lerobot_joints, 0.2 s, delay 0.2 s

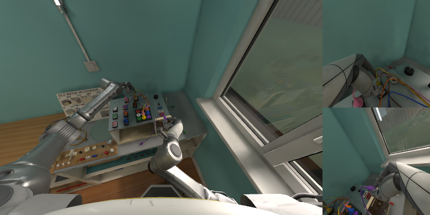R joints 1 6 -58 124 -56 -87 127, 474 -29 1140, 75 43 -50, 50 -87 0, 1, tips 16 38 135, 17 62 135, 7 48 69, -11 46 61. L joints 40 37 -34 81 52 -50 41, 784 217 1060, 2 -48 -88, -100 0 -2, 14, tips 15 -29 134, 16 -72 136, 7 -47 80, -11 -43 71. Torso joints 940. Base. Head 0 49. Camera 134 2 1636, 66 0 -75, 0 -100 0
{"right_j1.pos": 1.1, "right_j2.pos": 6.2, "right_j3.pos": -58.5, "right_j4.pos": 124.2, "right_j5.pos": -56.4, "right_j6.pos": -87.1, "right_j7.pos": 127.4, "right_grip.pos": 1, "right_thumb_x.pos": 16.4, "right_thumb_y.pos": 38.0, "right_thumb_z.pos": 134.7, "right_index_x.pos": 17.2, "right_index_y.pos": 61.6, "right_index_z.pos": 135.1, "right_middle_x.pos": 7.3, "right_middle_y.pos": 48.3, "right_middle_z.pos": 68.6, "right_ring_x.pos": -10.6, "right_ring_y.pos": 45.9, "right_ring_z.pos": 61.1, "left_j1.pos": 40.0, "left_j2.pos": 37.1, "left_j3.pos": -34.3, "left_j4.pos": 80.5, "left_j5.pos": 51.5, "left_j6.pos": -49.8, "left_j7.pos": 41.3, "left_grip.pos": 14, "left_thumb_x.pos": 15.0, "left_thumb_y.pos": -28.9, "left_thumb_z.pos": 134.2, "left_index_x.pos": 16.2, "left_index_y.pos": -72.2, "left_index_z.pos": 135.9, "left_middle_x.pos": 6.9, "left_middle_y.pos": -47.1, "left_middle_z.pos": 80.0, "left_ring_x.pos": -10.6, "left_ring_y.pos": -43.2, "left_ring_z.pos": 71.2, "t1.pos": 939.9, "forward.pos": 0.0, "left.pos": 0.0, "turn_left.pos": 0.0, "pan.pos": 0.0, "tilt.pos": 48.7}

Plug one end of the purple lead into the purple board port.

{"right_j1.pos": 1.1, "right_j2.pos": 6.2, "right_j3.pos": -58.5, "right_j4.pos": 124.2, "right_j5.pos": -56.4, "right_j6.pos": -87.1, "right_j7.pos": 127.4, "right_grip.pos": 0, "right_thumb_x.pos": 15.4, "right_thumb_y.pos": 47.0, "right_thumb_z.pos": 131.9, "right_index_x.pos": 18.3, "right_index_y.pos": 53.7, "right_index_z.pos": 133.1, "right_middle_x.pos": 7.2, "right_middle_y.pos": 48.1, "right_middle_z.pos": 68.0, "right_ring_x.pos": -10.6, "right_ring_y.pos": 46.2, "right_ring_z.pos": 60.5, "left_j1.pos": 39.9, "left_j2.pos": 37.1, "left_j3.pos": -34.3, "left_j4.pos": 80.5, "left_j5.pos": 51.5, "left_j6.pos": -49.8, "left_j7.pos": 41.3, "left_grip.pos": 3, "left_thumb_x.pos": 16.0, "left_thumb_y.pos": -36.1, "left_thumb_z.pos": 134.3, "left_index_x.pos": 17.2, "left_index_y.pos": -60.9, "left_index_z.pos": 135.4, "left_middle_x.pos": 6.7, "left_middle_y.pos": -47.3, "left_middle_z.pos": 79.3, "left_ring_x.pos": -10.6, "left_ring_y.pos": -43.0, "left_ring_z.pos": 70.4, "t1.pos": 939.9, "forward.pos": 0.0, "left.pos": 0.0, "turn_left.pos": 0.0, "pan.pos": -0.1, "tilt.pos": 48.7}
